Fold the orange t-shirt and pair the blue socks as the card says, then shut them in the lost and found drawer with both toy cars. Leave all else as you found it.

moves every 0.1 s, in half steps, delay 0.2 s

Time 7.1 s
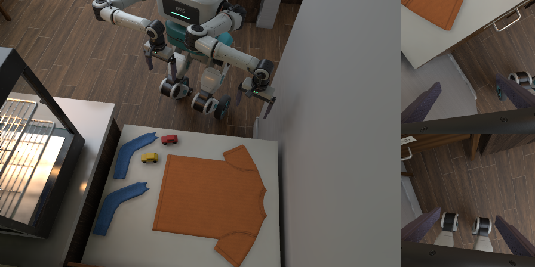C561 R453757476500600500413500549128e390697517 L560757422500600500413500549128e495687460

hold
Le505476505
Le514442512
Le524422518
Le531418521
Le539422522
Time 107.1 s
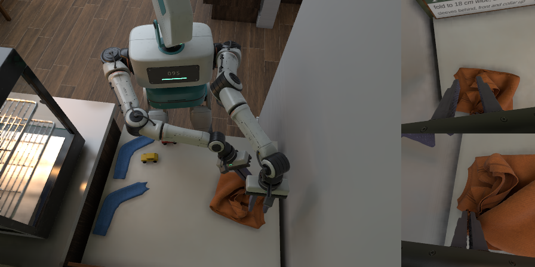C561 R556768337560573466425566508005e442711376 L552744305498597477400500510040e521675388

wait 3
R499500497495496502500
R500500494491492505500
R499500491489488506500
R498500488486486507500
R497500486484484506500
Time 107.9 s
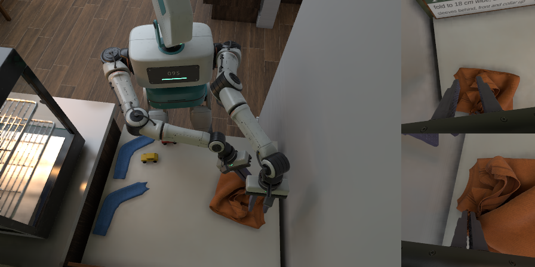C561 R556768336559573465423564503005e443711376 L552744305498597477400500510040e521675388

R498500488484484506500
R498500488485484509500
R499500487485484509500
R500500489486486507500
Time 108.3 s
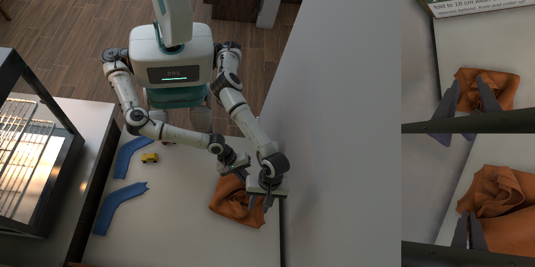C561 R555768334559572464420559486005e443710376 L552744305498597477400500510040e521675388

R499500487484486506500
R498500488484484508500
R498500488484484508500
R498500488485484509500
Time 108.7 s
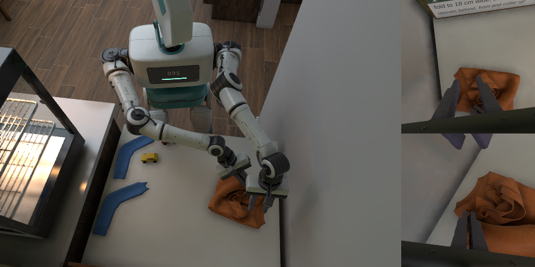C561 R555768331559571463420552471005e443710376 L552744305498597477400500510040e521675388

R498500488486486507500
R499500491489488506500
R500500494491492505500
R502500496495496502500
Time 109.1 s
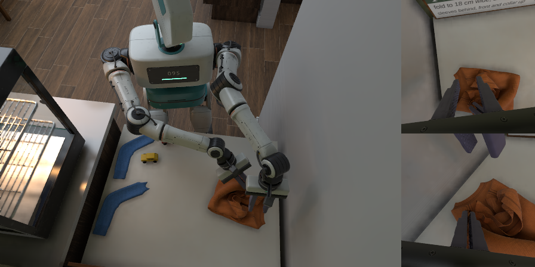C561 R555768329559571462421542456005e444709376 L552744305498597477400500510040e521675388

hold
hold
hold
hold
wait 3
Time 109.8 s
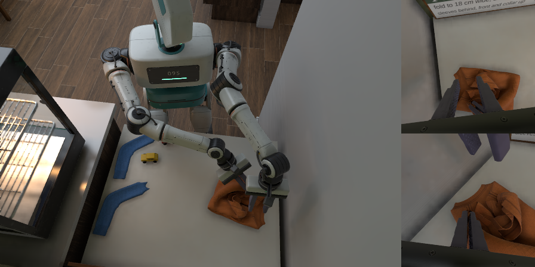C561 R555768328559570461421541454005e444709376 L552744305498597477400500510040e521675388

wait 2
R499504497
R500508494
R503508493499500497500
R503508493
R501508492499502497500
R502506494
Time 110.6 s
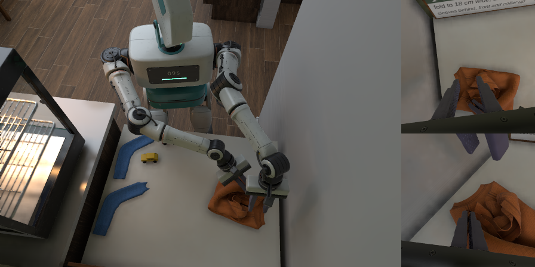C561 R555770327560570461422541454005e444710377 L552744305498597477400500510040e521675388

R502504496
hold
hold
hold
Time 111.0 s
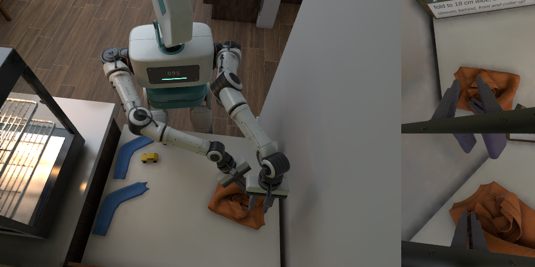C561 R556771326560569460422542454005e445712377 L552744305498597477400500510040e521675388

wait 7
R500500500498500499535
hold
hold
hold
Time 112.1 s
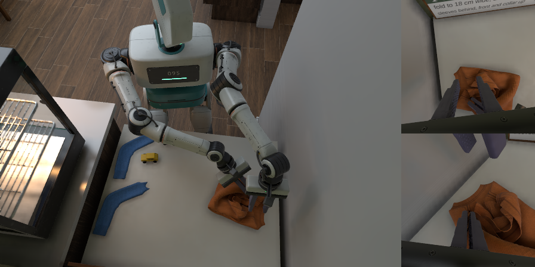C561 R556771326560569459422542454017e445712377 L552744305498597477400500510040e521675388

hold
hold
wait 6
R497494501502500501500
R493482506505502504500
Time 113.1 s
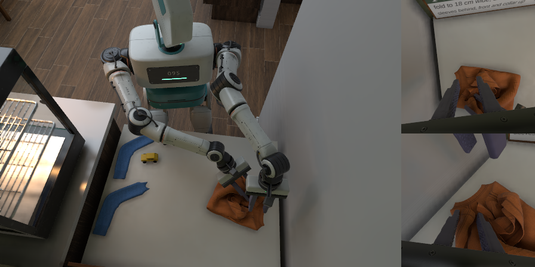C561 R556771326560569459422542454040e445711377 L552744305498597477400500510040e521675388

R485468511507504505500
R478456517510504506500
R470454515512506507500
R463458517513510510500
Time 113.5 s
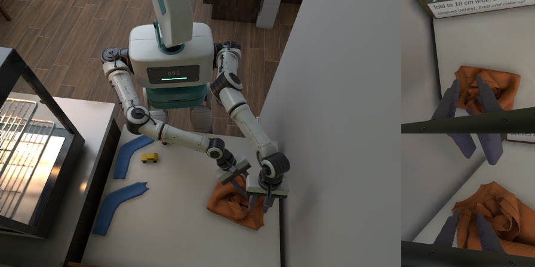C561 R553766328558572461420541457040e444708376 L552744305498597477400500510040e521675388

R456464516515512511500
R449466513515512511500
R442468508515512511500
R437472506515512511500
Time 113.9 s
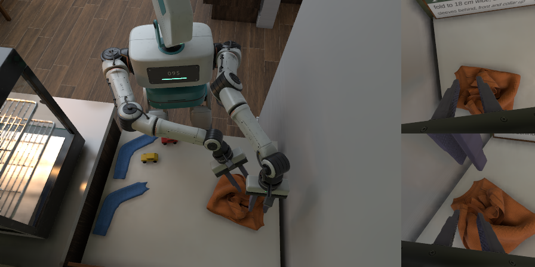C561 R543756331549580465413539469040e438698374 L552744305498597477400500510040e521675388

R437478506515512511500
R437484506515512511500
R435488505515512511497
R436490503515514511500
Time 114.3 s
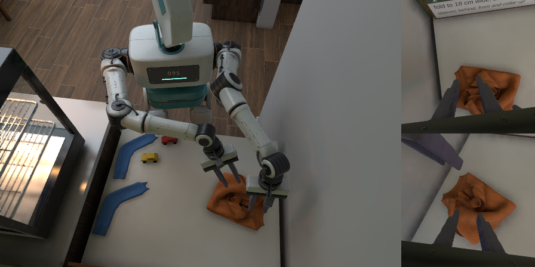C561 R531751332540586470409535480040e432694373 L552744305498597477400500510040e521675388

R438494504515516511500
R436498501514516513497
R435498501514516513494
R433498500515516511500
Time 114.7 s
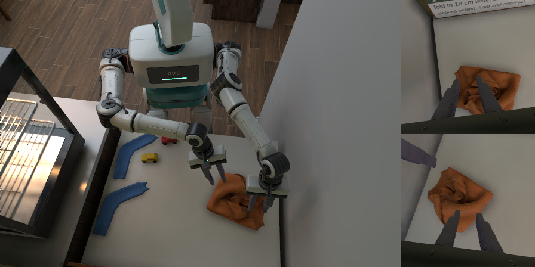C561 R517749333530592476405530494034e425691372 L552744305498597477400500510040e521675388

R440498499513514510500
R453500498510510508500
R470502498507506505500
hold
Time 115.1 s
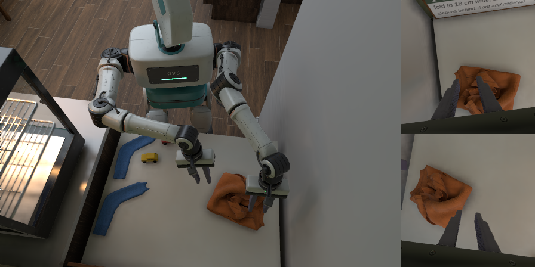C561 R503749333521596482403523507031e419689371 L552744305498597477400500510040e521675388

R498500499
hold
hold
R511502500500506500500 L506488511503500499500
R523506503502512501503 L513476525506498500500
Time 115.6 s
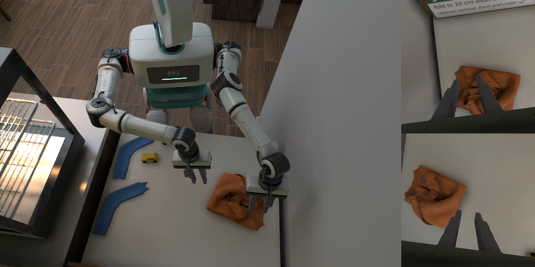C561 R501749333519597484403521509031e418689371 L552744305498597477400500510040e521675388

R533512503502514501500 L518466540508496501500
R536518502502518501505 L520462550509494499500
R536522502502520501500 L521462554511494500500
R534524501502520501500 L520466556511494500500
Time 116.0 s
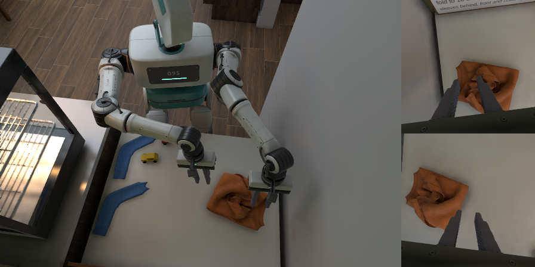C561 R505750333518597484403520516031e423689372 L554739310498598481400500508040e521672390

R529526499502520501503 L522476557511494500500
R522524499503518499500 L519484553511494500500e497476516
R513516499501510498500 L512494533509496499500e509476515
R504506500500504500500 L504498512e513480510
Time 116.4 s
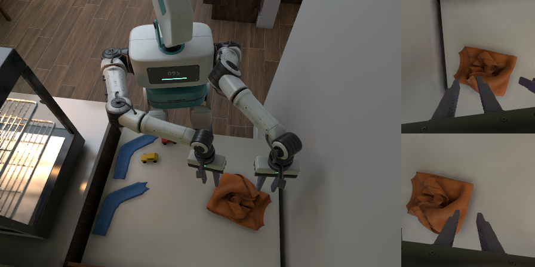C561 R512755334514598483407519531039e433692374 L559732322499599488400499504040e519666393

R501500498 L499500502e514484508
R505510498500502500500 L506500518502498501500e504484512
R512524496500504500500 L513500542504494500500e490480518
R515534495500504500500 L514500560507494499500e487470525
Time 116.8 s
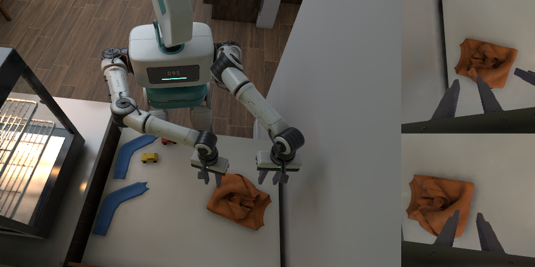C561 R514757333514598483409519536039e436693374 L560731327499600492400499502040e521662396

R515540495 L511500566507494499500e491466531
R512546496 L509500567506494500500e492466534
R510548496 L506500568508494501500e492468534
R508542497 L505498556507494499500e493474527
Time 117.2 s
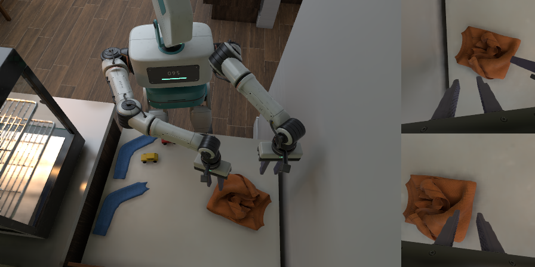C561 R517764333513598483410519539039e440697375 L563731338500600495400500498040e519655401

R504532500 L502500542505496498500e492484518
R501518498 L501500524
L501500509502498501500
hold
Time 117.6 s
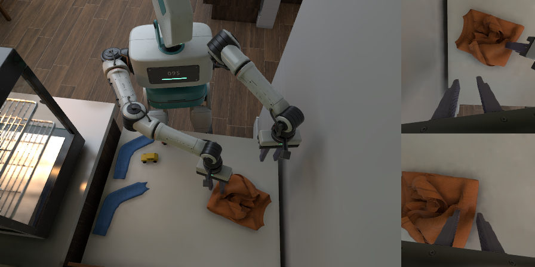C561 R519774332513598483410519539039e442702375 L564731351500600500400500493040e516649408

hold
hold
hold
R500504500
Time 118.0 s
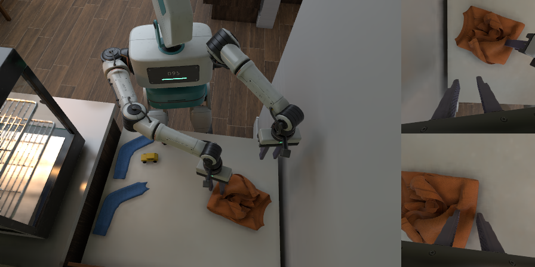C561 R519774332513598483410519538039e442702375 L564731352500600500400500493040e517649408

R500508500
R501508498
R501508498
hold
hold
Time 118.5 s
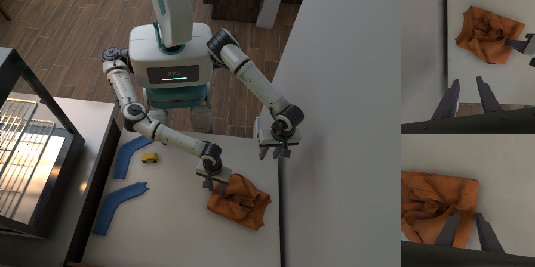C561 R519775332513598483410519539039e442703375 L564731352500600500400500493040e517650408

hold
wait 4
R500502500
R500504500
hold
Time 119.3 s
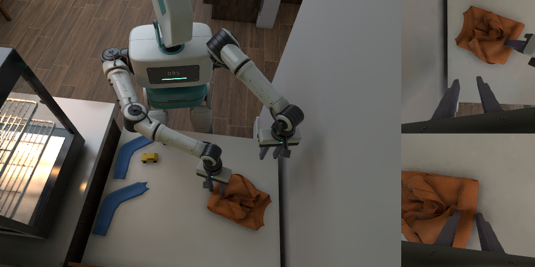C561 R519776332513598483410519538039e442703376 L564731352500600500400500493040e517650408

hold
R502502501
R503504499
hold
hold
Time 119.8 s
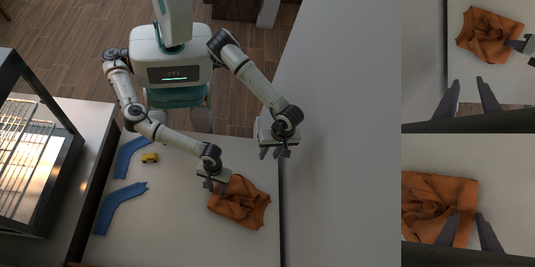C561 R519777332513598483410519539039e443704376 L564731352500600500400500493040e517650408

R500502500
R500502500500500500493
hold
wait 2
R500502500500500500493
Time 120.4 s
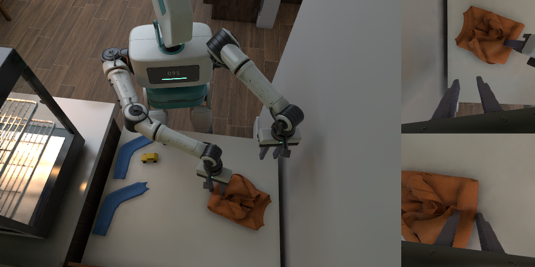C561 R519777332513598483410519538036e443704376 L564731352500600500400500493040e517650408

R501502498
R502502496500500500493
R503504497
R503502499500500500491
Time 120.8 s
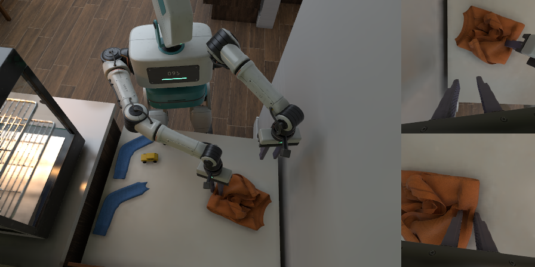C561 R519777331513598483410519539018e443704376 L564731352500600500400500493040e517650408

R504504500
R503504497500500500495
R503506497500500500495
R503508499
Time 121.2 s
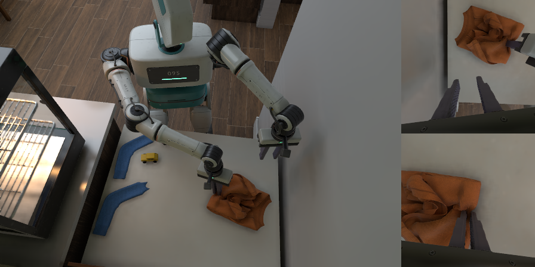C561 R520777331513598483410519539009e444705376 L564731352500600500400500493040e517650408

R503506499
hold
R502506501500500500490
hold
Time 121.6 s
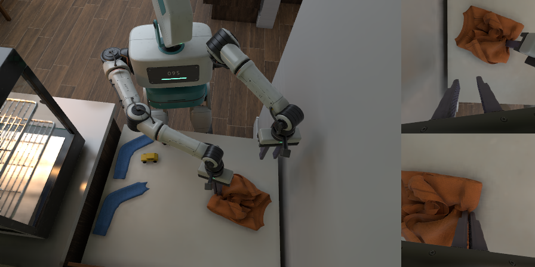C561 R520777331513598483410519539004e445705377 L564731352500600500400500493040e517650408

R500508500
hold
R500506500
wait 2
R498498506502504501500
R495494513503506499500
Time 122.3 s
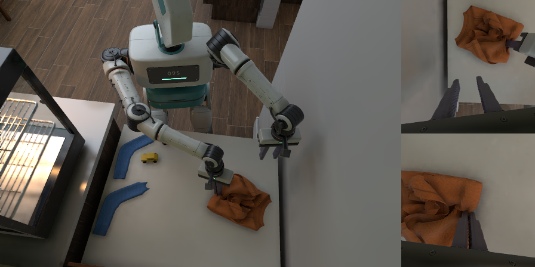C561 R520777331513598483410519538004e445705377 L564731352500600500400500493040e517650408

R493492521503510499500
R494488526505514498500
R495492528505518498500
R497498529508520497500
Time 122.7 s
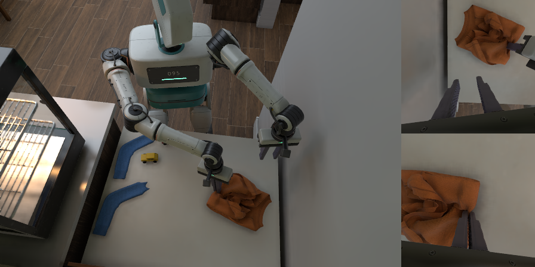C561 R519775335513598484413519546004e442703375 L564731352500600500400500493040e517650408

R498500530508520497500
R502498531508520497500
R502500531506520496500
R502500531506520496500
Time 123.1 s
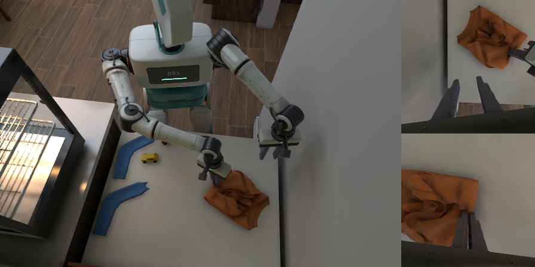C561 R519775340513598486420519557004e440702375 L564731351500600500400500493040e517650408

R503500529508520497500
R503500529509520495500
R503500529509520495500
R504500528509520495500
